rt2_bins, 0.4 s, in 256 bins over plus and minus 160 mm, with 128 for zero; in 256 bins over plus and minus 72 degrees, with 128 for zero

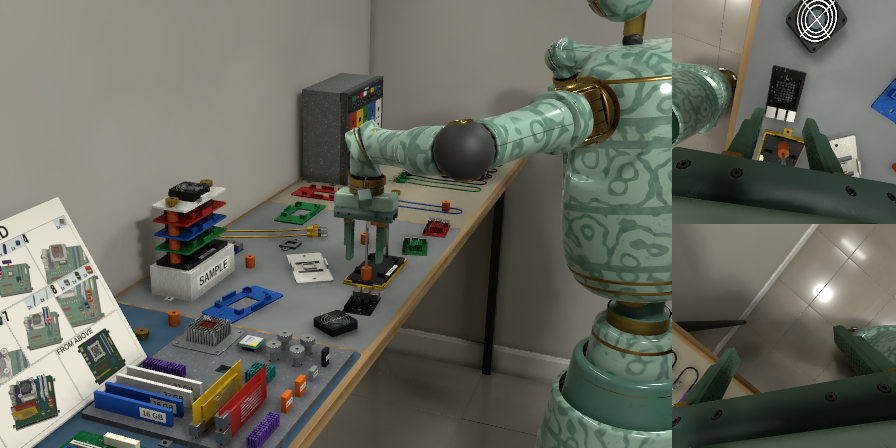R 418 -504 162, -12 -29 -95, -94 33 2, 110. L 358 465 100, -2 5 -100, 92 39 0, 46. Base. Camera -568 1618 698, 61 -71 -34, -75 -66 1

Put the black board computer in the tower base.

0 128 128 128 128 128 128 0 123 136 94 124 126 129 148 128 128 128
